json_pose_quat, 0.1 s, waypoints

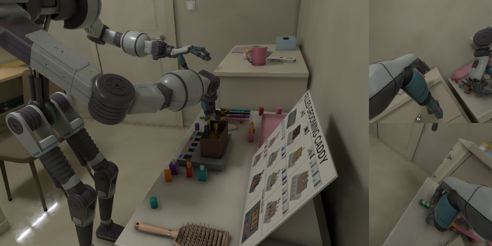R 592 298 -1, 0 0 -100, -4 100 0, 0, tips 24 42 133, 27 72 135, 9 54 85. L 491 498 206, 67 -6 -74, -74 7 -67, 119, tips 22 14 152, 30 -130 154, 6 -130 154. Base. Camera 864 -794 528, -31 84 -44, 95 31 -7
{"right": {"position": [0.592, 0.298, -0.001], "rotation": [0.000, -0.020, 1.000, -0.001], "gripper": 0.000, "thumb": [0.024, 0.042, 0.133], "index": [0.027, 0.072, 0.135], "middle": [0.009, 0.054, 0.085]}, "left": {"position": [0.491, 0.498, 0.206], "rotation": [0.244, -0.629, 0.690, -0.265], "gripper": 0.119, "thumb": [0.022, 0.014, 0.152], "index": [0.030, -0.130, 0.154], "middle": [0.006, -0.130, 0.154]}, "base": [0.000, 0.000, 0.000]}

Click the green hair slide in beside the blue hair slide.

{"right": {"position": [0.592, 0.298, -0.002], "rotation": [0.003, -0.019, 1.000, 0.000], "thumb": [0.025, 0.046, 0.131], "index": [0.028, 0.067, 0.133], "middle": [0.009, 0.054, 0.082]}, "left": {"rotation": [0.239, -0.629, 0.692, -0.263]}, "base": [0.000, -0.001, -0.001]}
